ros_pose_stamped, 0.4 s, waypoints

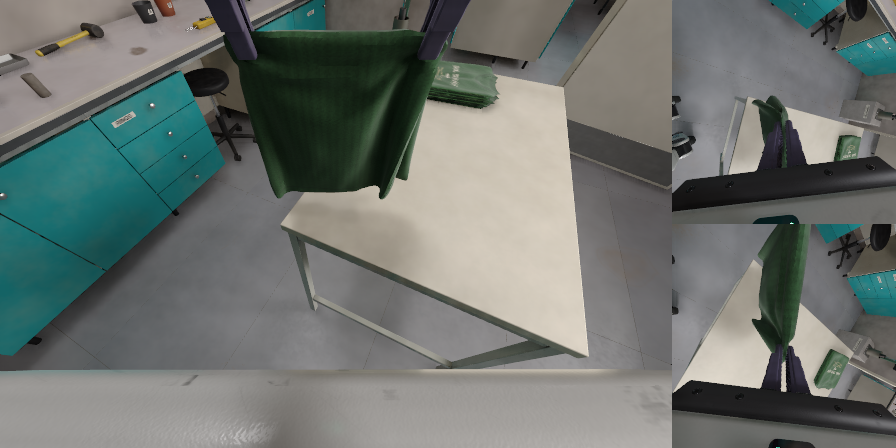R 497 -117 1229, 47 0 -88, 88 0 47, 7. L 496 111 1229, 47 0 -88, 88 0 47, 7. Base. Head 0 55. Camera 143 -1 1345, 57 0 -82, 0 -100 0
right_pose: {position: {x: 0.4967, y: -0.1167, z: 1.2292}, orientation: {x: 0.686, y: 0.686, z: 0.173, w: 0.171}}
right_gripper: {position: 0.0074}
left_pose: {position: {x: 0.4964, y: 0.1107, z: 1.2293}, orientation: {x: 0.686, y: 0.686, z: 0.173, w: 0.173}}
left_gripper: {position: 0.0074}
base: {forward: 0.0000, left: 0.0000, turn_left: 0.000}
head: {pan: -0.001, tilt: 0.958}

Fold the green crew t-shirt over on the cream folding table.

right_pose: {position: {x: 0.4959, y: -0.1150, z: 1.2296}, orientation: {x: 0.685, y: 0.687, z: 0.173, w: 0.172}}
right_gripper: {position: 0.0071}
left_pose: {position: {x: 0.4957, y: 0.1124, z: 1.2297}, orientation: {x: 0.685, y: 0.686, z: 0.172, w: 0.174}}
left_gripper: {position: 0.0064}
base: {forward: 0.0071, left: 0.0006, turn_left: 0.198}
head: {pan: -0.001, tilt: 0.957}
